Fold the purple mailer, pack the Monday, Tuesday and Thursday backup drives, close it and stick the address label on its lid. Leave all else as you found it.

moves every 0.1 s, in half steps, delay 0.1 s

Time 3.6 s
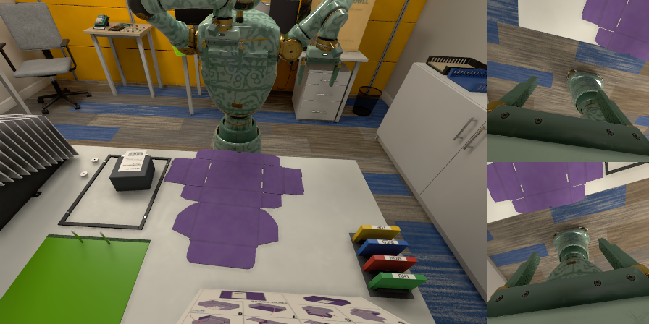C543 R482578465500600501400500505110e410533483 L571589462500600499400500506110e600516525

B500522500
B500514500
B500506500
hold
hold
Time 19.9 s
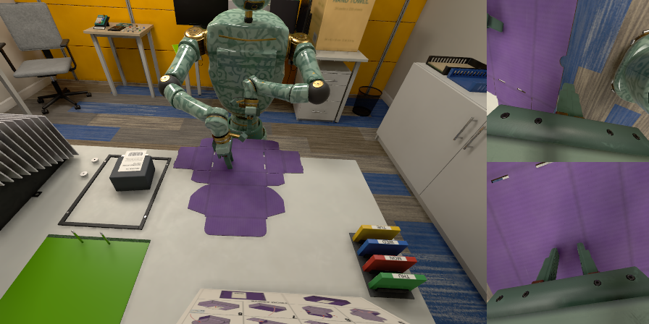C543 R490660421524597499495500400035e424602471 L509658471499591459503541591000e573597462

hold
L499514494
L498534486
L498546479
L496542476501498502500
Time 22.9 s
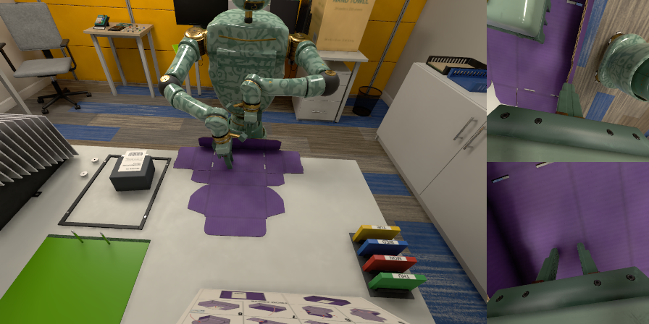C543 R490660421524597499495500400035e424602471 L508642446500600492503508600000e580586461

L587498561481502510500e606514540
L600522542477502512500
L605534527481504510500
L592552507481504510500
L573574482477500512500
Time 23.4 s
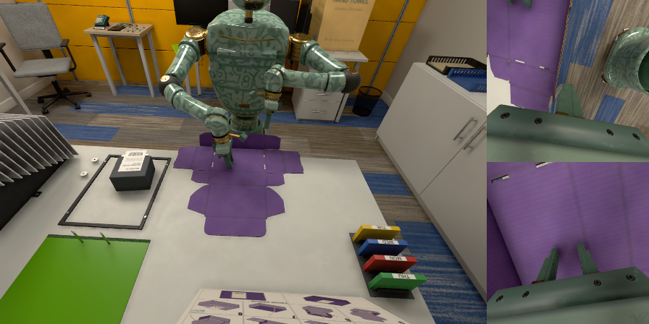C543 R490660421524597499495500400035e424602471 L530642460491597477504523597000e607589473

L548568475480500509500
L522534486
hold
hold
L499502498
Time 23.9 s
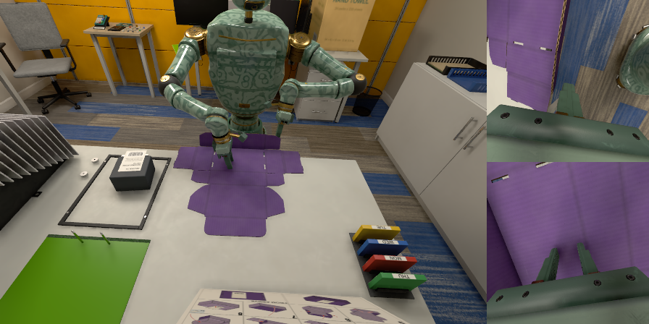C543 R490660421524597499495500400035e424602471 L541654458485592465503536593000e620598487

L501500493498500501500
L506494482
L502490473498498501514
L490488465
L476488464500500500530
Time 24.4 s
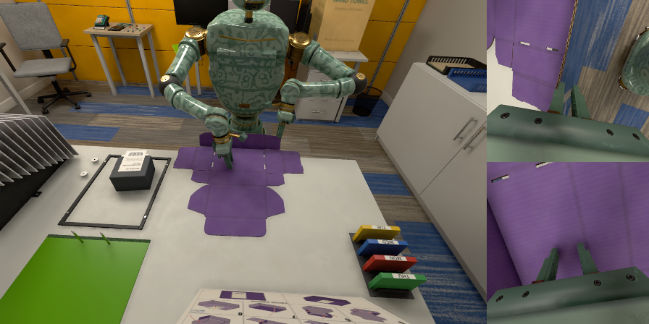C543 R490660421524597499495500400035e424602471 L541652454485592464502537593014e621598487

L465488469
L458490477500500500517
L453494485
L452498490
L454498494
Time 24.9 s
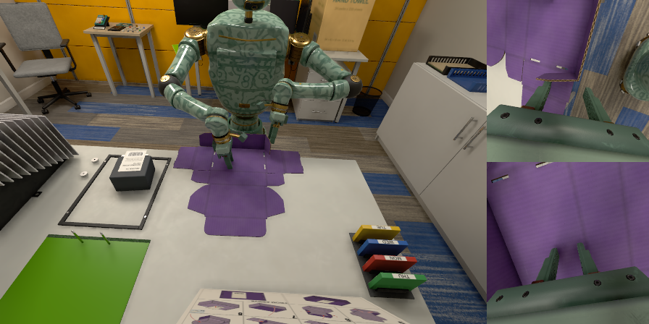C543 R490660421524597499495500400035e424602471 L531649448485592464502537593060e612598479

L455500495500500500492
L454502500
L460502504500500500489
L470502506
L479504507501500502486
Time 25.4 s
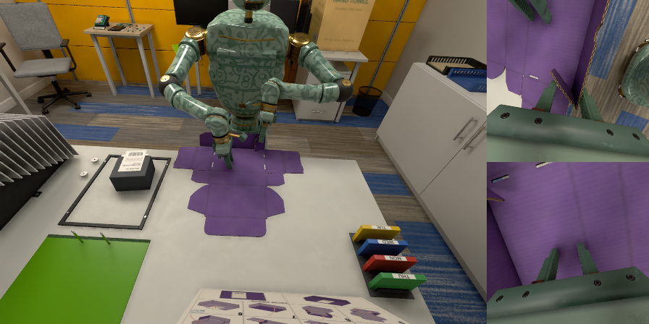C543 R490660421524597499495500400035e424602471 L520649448486592463502537593041e601599471

L483504505
L488504503500500500488
L494502502
hold
hold
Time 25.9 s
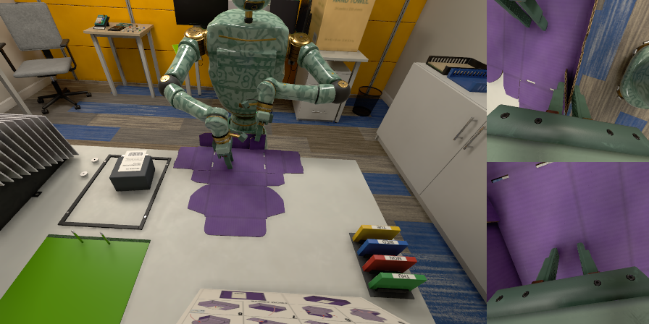C543 R490660421524597499495500400035e424602471 L517650449486592463502537593015e597600470

L501500497500502500497
L504498498500500500509
L515494500500500500515
L527492502
L541486504500500500522
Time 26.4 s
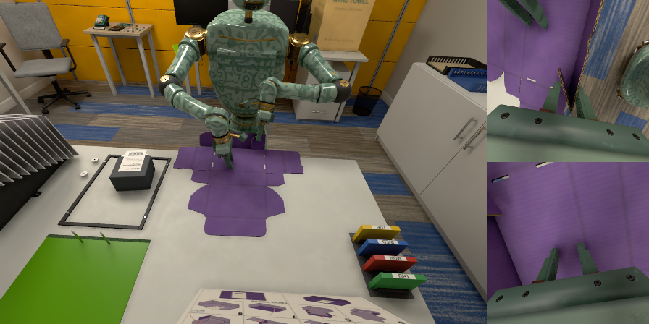C543 R490660421524597499495500400035e424602471 L519649450485592463502537593028e599599470

L552476504
L557464495503494501512
L556450478504486500500
L548456449507474501478
L536482415510464504500
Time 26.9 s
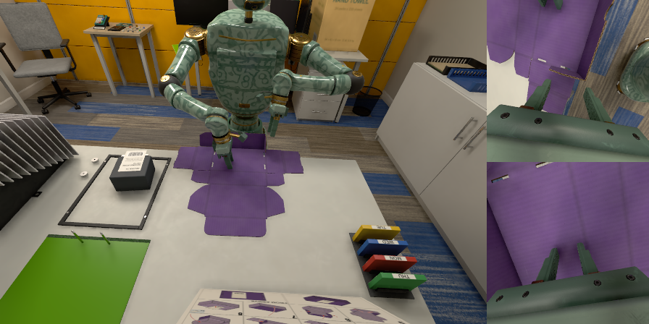C543 R490660421524597499495500400035e424602471 L533639448487592464495536593057e611593476

L527508395513458505500
L525514389513454505500
L525518396513448505500
L523524412516438506500
L520528430518430506460
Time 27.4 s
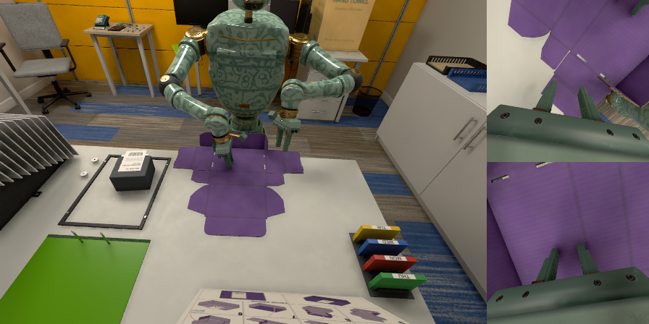C543 R490660421524597499495500400035e424602471 L541641422496596472454523586040e607590473

L518528445519428505500
L516528452518428507500
L516530456518428507500
L514532457518428507500
L514532457518428507500
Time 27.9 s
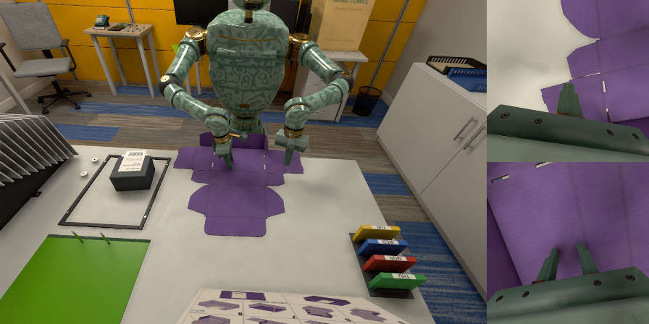C543 R490660421524597499495500400035e424602471 L546648409502599489409507541000e596590467

L510540463516440506500
L504552474510458504500
L500554485505478502500
L498544494
L497530499500498500500
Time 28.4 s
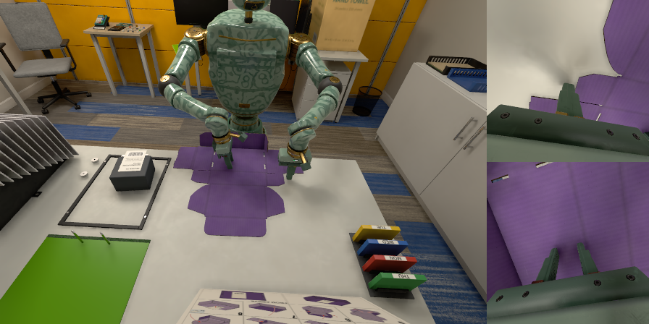C543 R490660421524597499495500400035e424602471 L548660402500600500400500502000e585594463

hold
hold
L491504499
L484502498
L484500498
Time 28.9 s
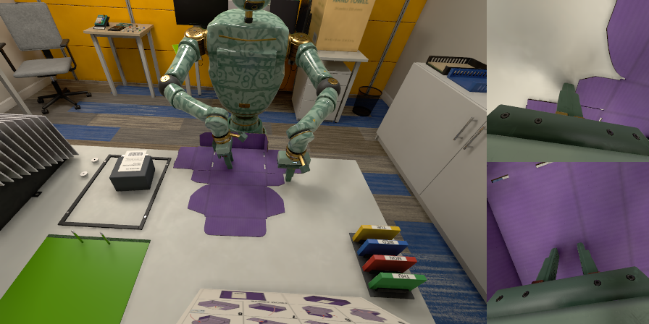C543 R490660421524597499495500400035e424602471 L547661402500600500400500502000e584596463

L493500499502500504500
L496500500500500515500
L493500499500500526500
L493498499501500532500
L493496499501500534500
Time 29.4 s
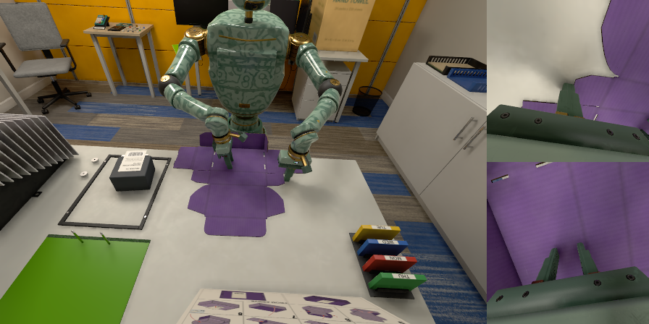C543 R490660421524597499495500400035e424602471 L546661402488599500401488501000e586597464

L493494499501500534500
L493492499501500532500
L492488497499500529500
L490486498500502520500
L490484498
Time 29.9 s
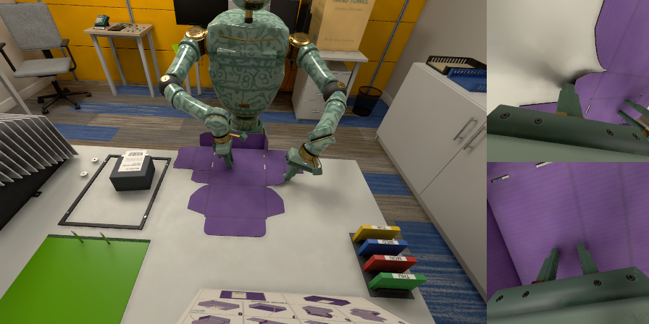C543 R490660421524597499495500400035e424602471 L545659402462592500408462501000e593601468

L488482498499500503500
L482478499496500502500
L478476499
L471474499494500502500
L465476500492500501500
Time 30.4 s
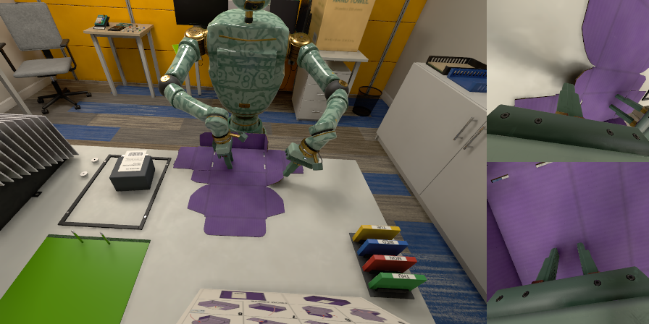C543 R490660421524597499495500400035e424602471 L542653402460592499408460502000e594599468

L461480499493500499500
L456484499493500494500e489484489
L452488501492500482500
L451492501490498467500
L444498502492498462500
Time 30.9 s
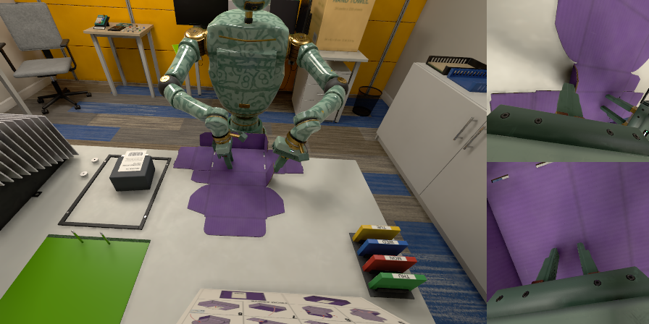C543 R490660421524597499495500400035e424602471 L531649402469595492405469504000e592595466

L440510502495498463500
L444526500499498472500
L452540501500498485500
L467550499
L478550500
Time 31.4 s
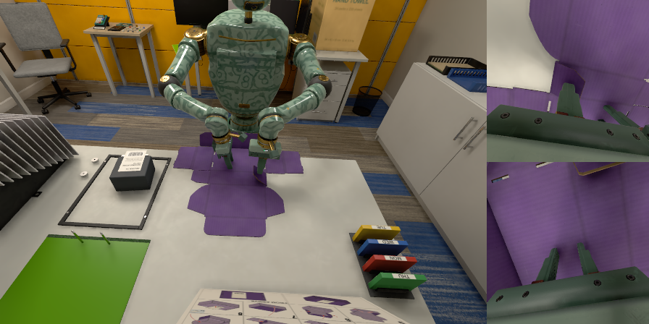C543 R490660421524597499495500400035e424602471 L518654402493599488400493503000e573592460

L496504500500500500500
L513452499
L540422496
L561422500501500502500
L577430517503498507500
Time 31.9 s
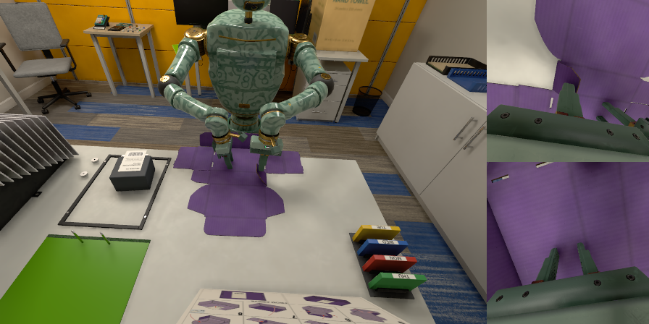C543 R490660421524597499495500400035e424602471 L521647402493599487400493503000e575590460

L585442542506496515500
L581468568506494524500
L574488586504494529500
L570498598504492531500e633510589
L568500597505492533500
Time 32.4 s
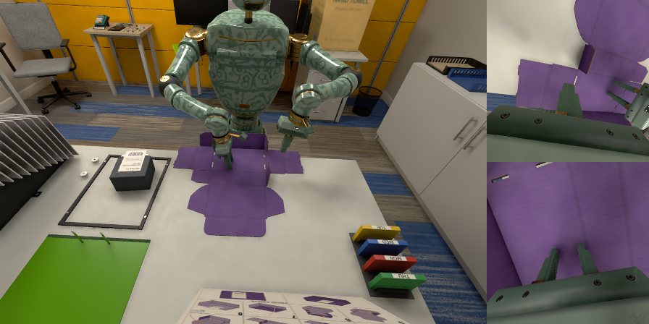C543 R490660421524597499495500400035e424602471 L541637419475596489403475498000e605587471

L569504595504492535500
L571512591504492535500
L575530579503492538500
L577552563503490538500
L577566552503490538500
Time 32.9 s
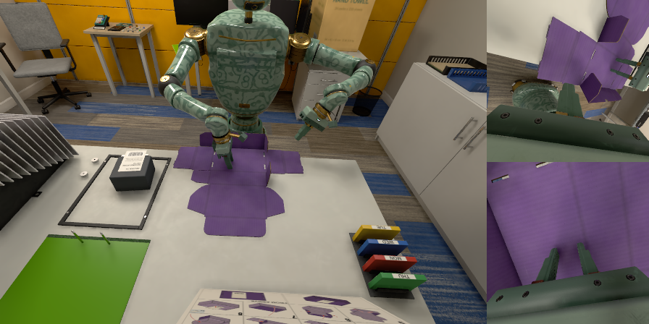C543 R490660421524597499495500400035e424602471 L560641442447584487417445490000e633589502

L571568544502490536500
L547544523501494523500
hold
L502502499
hold
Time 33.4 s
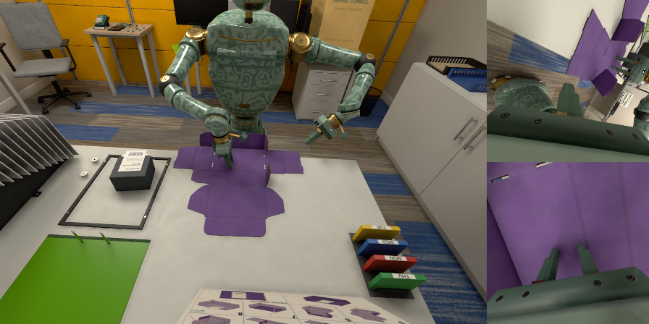C543 R490660421524597499495500400035e424602471 L571652450431571485431429486000e639587518

hold
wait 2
L497502497
L498504494
hold
hold
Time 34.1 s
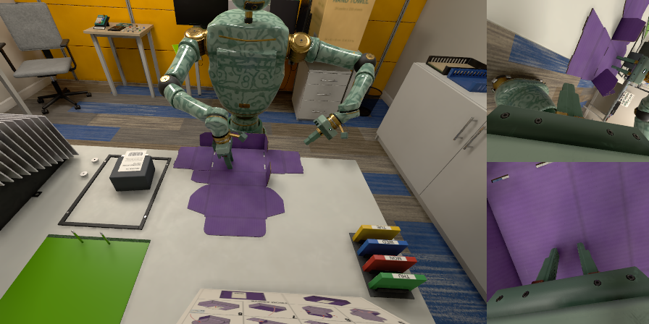C543 R490660421524597499495500400035e424602471 L571652450431571485431429486000e639587518

L499500498
hold
L496510500499496507500
L493528503494488522500
L493536505492486527500
L499530503494488522500
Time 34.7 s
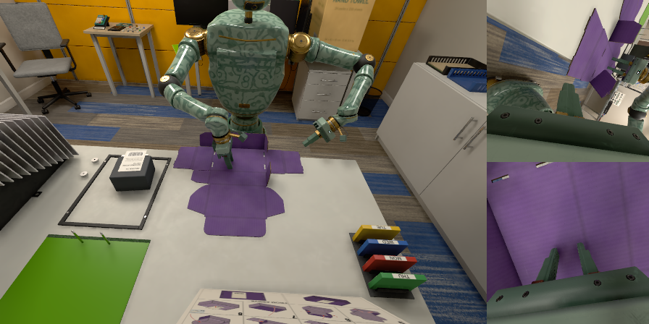C543 R490660421524597499495500400035e424602471 L570656450425563480439422484000e639588519

L496522502494490518500
L496522502496492515500
L496520502495492513500e497530512
L494518501495494513500e495546524
L497520503497494514500e492554532
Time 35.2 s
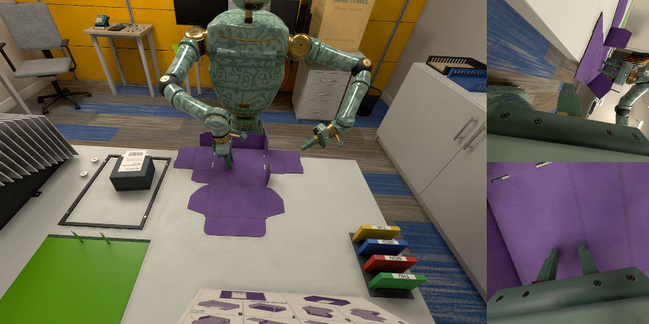C543 R490660421524597499495500400035e424602471 L569661451418549471453413485000e639593521

L499520503496492515500e491554534
L501518502496492515500e488552533
L490518498496492515500e482558529
L459518480496492515500e467580520
L430518469495494513500e451598508
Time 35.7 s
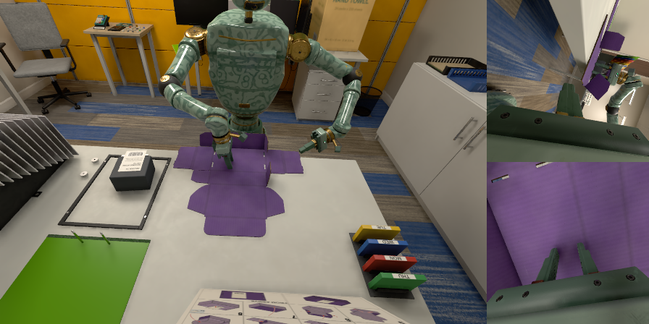C543 R490660421524597499495500400035e424602471 L567666451414537464466407486000e635607529

L424514465495496509500e448586496
L437506470e460554489
L464484483502500499500e490512487
L490462491503500497500
L498450494503504492500
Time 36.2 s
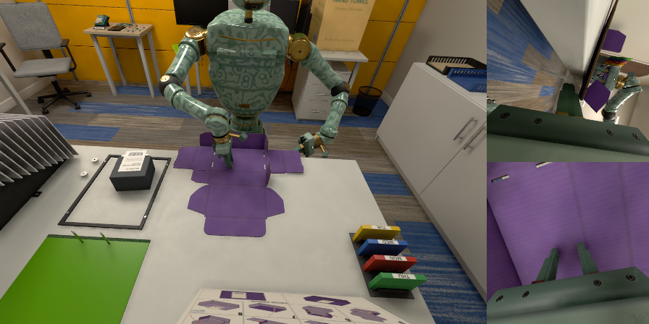C543 R490660421524597499495500400035e424602471 L552666445413532461471405487000e626624528

L495446489505510487500
L491444480508522479500
L489444474510532472500
L486442473509538466500
L483442475507540460500
